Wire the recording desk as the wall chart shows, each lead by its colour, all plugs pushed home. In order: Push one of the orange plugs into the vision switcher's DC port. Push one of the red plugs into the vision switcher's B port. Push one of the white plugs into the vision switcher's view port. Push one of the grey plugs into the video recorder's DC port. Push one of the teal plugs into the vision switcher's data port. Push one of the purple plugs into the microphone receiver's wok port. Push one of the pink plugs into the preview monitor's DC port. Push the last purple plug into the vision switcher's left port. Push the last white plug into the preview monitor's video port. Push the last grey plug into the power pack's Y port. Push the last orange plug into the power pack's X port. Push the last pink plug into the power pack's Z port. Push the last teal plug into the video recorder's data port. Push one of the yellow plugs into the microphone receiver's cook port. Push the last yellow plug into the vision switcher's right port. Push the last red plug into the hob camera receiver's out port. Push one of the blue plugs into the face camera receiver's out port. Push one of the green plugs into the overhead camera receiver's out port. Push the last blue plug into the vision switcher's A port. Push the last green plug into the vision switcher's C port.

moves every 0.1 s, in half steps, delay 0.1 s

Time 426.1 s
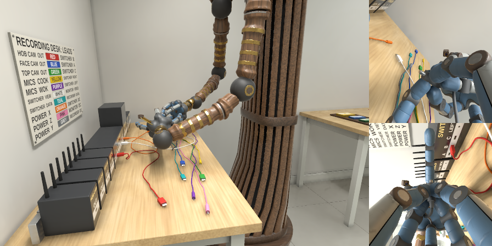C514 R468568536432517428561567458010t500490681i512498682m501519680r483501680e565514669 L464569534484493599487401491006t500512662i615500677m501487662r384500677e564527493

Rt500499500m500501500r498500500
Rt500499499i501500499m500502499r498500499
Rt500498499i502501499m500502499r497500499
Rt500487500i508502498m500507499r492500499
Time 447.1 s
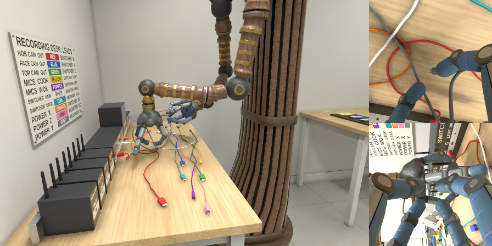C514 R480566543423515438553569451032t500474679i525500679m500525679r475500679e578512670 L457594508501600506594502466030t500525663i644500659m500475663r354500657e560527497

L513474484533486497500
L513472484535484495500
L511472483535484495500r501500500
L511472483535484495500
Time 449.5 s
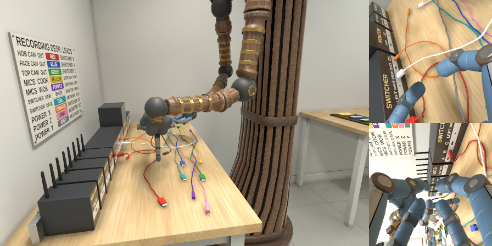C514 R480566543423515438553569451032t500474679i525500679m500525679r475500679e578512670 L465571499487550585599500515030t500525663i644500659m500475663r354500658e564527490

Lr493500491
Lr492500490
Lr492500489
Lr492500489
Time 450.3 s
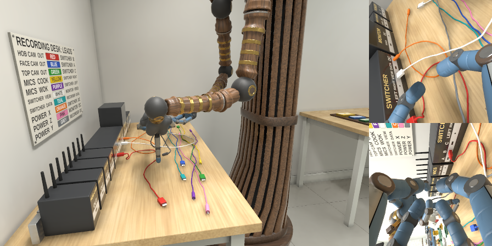C514 R480566543423515438553569451032t500474679i525500679m500525679r475500679e578512670 L465571499487550585599500515030t500525663i644500659m500475663r348500651e564527490

Lr495500493
Lr496500493
Lr496500493
Lr496500493
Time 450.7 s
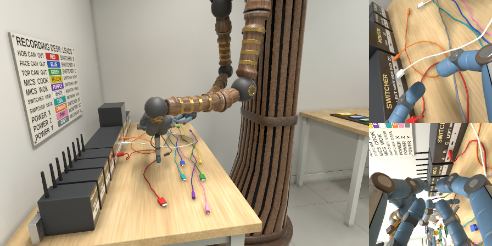C514 R480566543423515438553569451032t500474679i525500679m500525679r475500679e578512670 L465571499487550585599500515030t500525663i644500659m500475663r347500650e564527490

Lr496500493
Lr496499494
Lr496499494
Lr496500494
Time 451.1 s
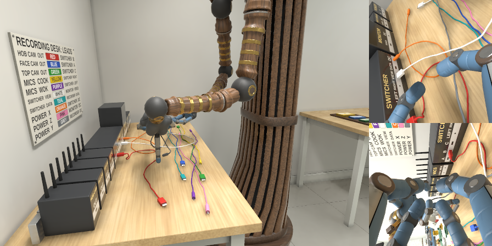C514 R480566543423515438553569451032t500474679i525500679m500525679r475500679e578512670 L465571499487550585599500515030t500525663i644500659m500475663r347500650e564527490

Lr497500494
Lr497500494
Lr497500494
Lr496501494
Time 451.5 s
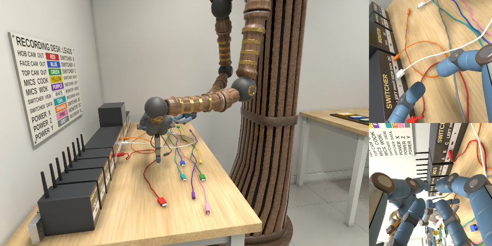C514 R480566543423515438553569451032t500474679i525500679m500525679r475500679e578512670 L465571499487550585599500515030t500525663i644500659m500475663r347499651e564527490

Lr496501494
Lr496501494
Lr496500494
Lr496500493
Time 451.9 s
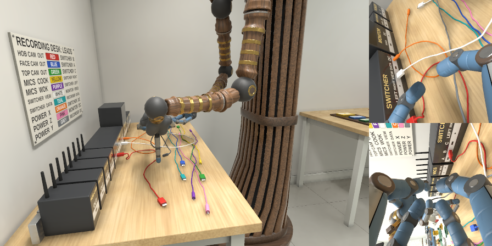C514 R480566543423515438553569451032t500474679i525500679m500525679r475500679e578512670 L465571499487550585599500515030t500525663i644500659m500475663r348500651e564527490

Lr496500493
Lr496500493
Lr496500493
Lr496500493
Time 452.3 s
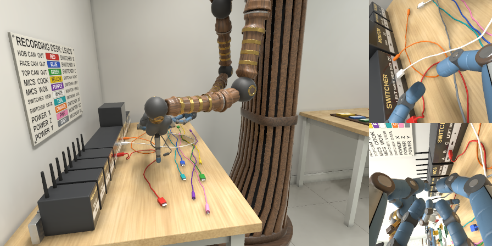C514 R480566543423515438553569451032t500474679i525500679m500525679r475500679e578512670 L465571499487550585599500515030t500525663i644500659m500475663r348500651e564527490

Lr496499493
Lr496499493
Lr496500493
Lr496500493
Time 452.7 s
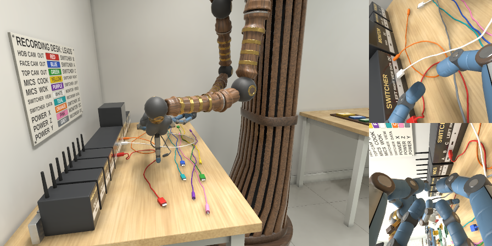C514 R480566543423515438553569451032t500474679i525500679m500525679r475500679e578512670 L465571499487550585599500515030t500525663i644500659m500475663r348500651e564527490

Lr496500493
Lr496500493
Lr496500493
Lr496500493
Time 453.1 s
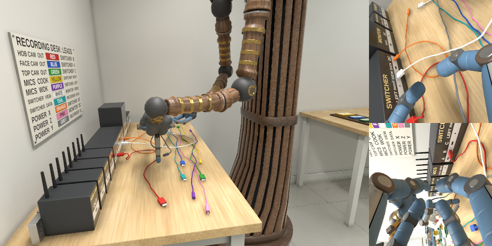C514 R480566543423515438553569451032t500474679i525500679m500525679r475500679e578512670 L465571499487550585599500515030t500525663i644500659m500475663r348500651e564527490

Lr496500493
L500498498504498501500r496500493
L499496496510492503500r495500493
L499494492517486509500r495500493
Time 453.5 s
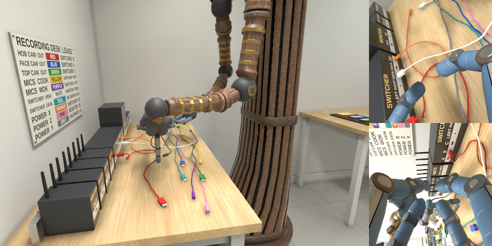C514 R480566543423515438553569451032t500474679i525500679m500525679r475500679e578512670 L465571499486548586599501516030t500525663i644500659m500475663r348500651e564527490

L498494488523482511500r495500493
L496492485527480512500r496501493
L496492485527478512500r496501493
L496492485527476510500r496500493
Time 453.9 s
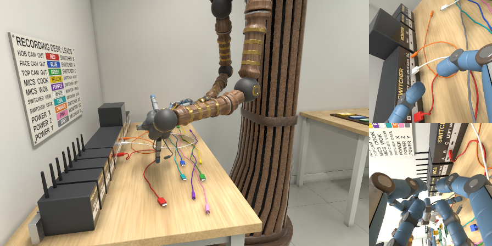C514 R480566543423515438553569451032t500474679i525500679m500525679r475500679e578512670 L463569496471531590595504529030t500525663i644500659m500475663r347500651e568527490

L496492485527478510500r496500493
L496492485527478512500r496500493
L496492487527478512500r496500494
L496492487527476512500r496500494
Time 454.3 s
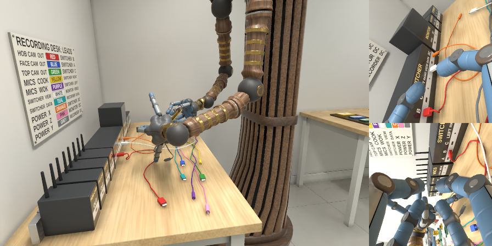C514 R480566543423515438553569451032t500474679i525500679m500525679r475500679e578512670 L461567493454510588589504546030t500525663i644500659m500475663r347500651e572528490

L494492487527476512500r496500494
L496494489525480512500r496499494
L497494491519484509500r496499494
L499496496511490506500r496500494
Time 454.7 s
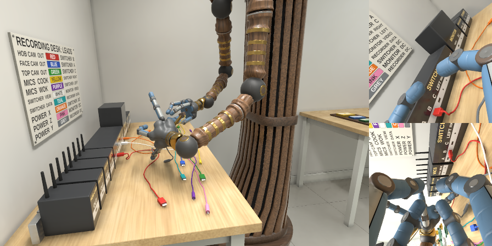C514 R480566543423515438553569451032t500474679i525500679m500525679r475500679e578512670 L459565490441490580580501559030t500525663i644500659m500475663r347500651e575528491

Lr496500494
L502500500r496500494
Lr496500494
Lr496500494
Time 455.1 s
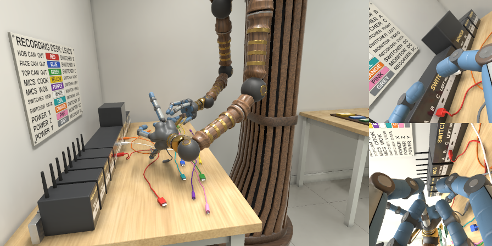C514 R480566543423515438553569451032t500474679i525500679m500525679r475500679e578512670 L459564489439486578579501562030t500525663i644500659m500475663r347500651e576528491

Lr496500494
Lr496500494
Lr496500494
Lr496500494
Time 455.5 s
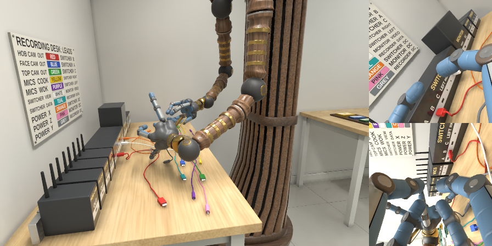C514 R480566543423515438553569451032t500474679i525500679m500525679r475500679e578512670 L459564489439486578579501562030t500525663i644500659m500475663r348500651e576528491

Lr496500494
Lr496500494
Lr496500494
Lr496500494
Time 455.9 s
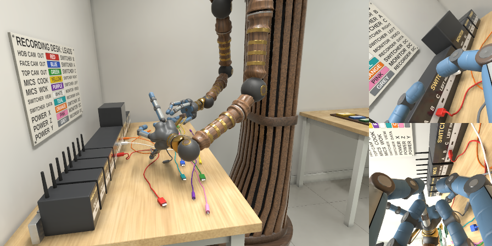C514 R480566543423515438553569451032t500474679i525500679m500525679r475500679e578512670 L459564489439486578579501562030t500525663i644500659m500475663r348500651e576528491

Lr496500494
Lr496500494
L504500503494502497500r496500494
L507504505487508494500r496500494
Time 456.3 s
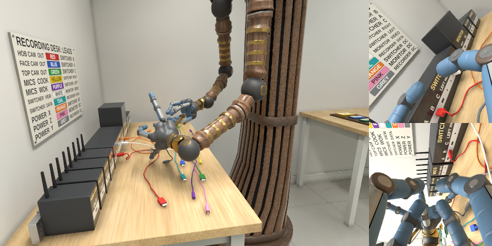C514 R480566543423515438553569451032t500474679i525500679m500525679r475500679e578512670 L459565490439488579579501561030t500525663i645500659m500475663r348500651e576528491

L511508508479514491500r496500493
L513508510473518488500r496500493
L514510512470518487500r496500493
L512510514470518487500r496501493
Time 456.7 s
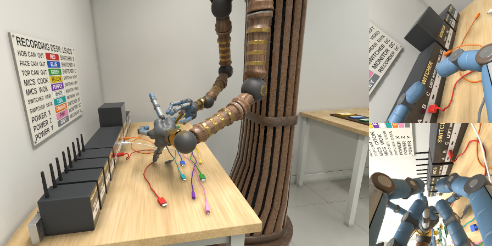C514 R480566543423515438553569451032t500474679i525500679m500525679r475500679e578512670 L461567491447505585585504553030t500525663i645500659m500475663r348500651e576528491

L512510514472520486500r496501493
L512510512470520487500r496500493
L512510514470520487500r496500493
L512510514470518487500r496499493
